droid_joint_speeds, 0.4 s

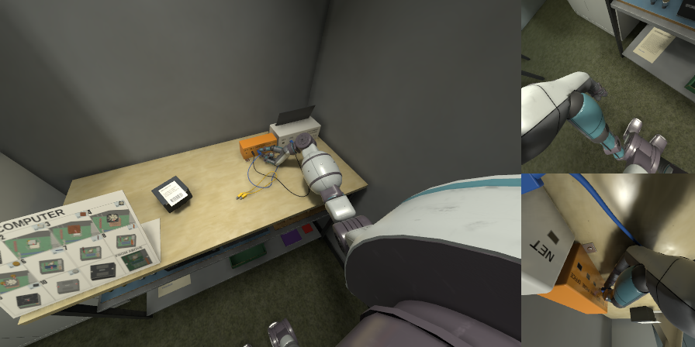R joints 30 25 13 80 70 -76 132, 763 -412 850, 79 61 0, -17 22 -96, 0, tips 19 47 152, 24 70 155, 9 56 79. L joints -36 14 -1 132 -1 -75 77, 137 238 651, -18 -44 -88, -40 -79 47, 119, tips 21 14 152, 30 -130 154, 6 -130 154. Torso joints 525. Base. Head -31 49. Camera 146 -39 1497, 57 -33 -75, -51 -86 0

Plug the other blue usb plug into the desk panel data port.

[-0.02, 0.05, -0.09, 0.13, -0.20, 0.02, 0.11, 1.00, 0.000, 0.000, 0.000, 0.000, 0.000, 0.000, 0.000, 0.000, 0.000, -0.01, 0.00, 0.00, 0.00, 0.00, 0.01, 0.00, 0.00, 0.000, 0.000, 0.000, 0.000, 0.000, 0.000, 0.000, 0.000, 0.000, 0.000, 0.000, 0.000, 0.000, 0.00, 0.00]
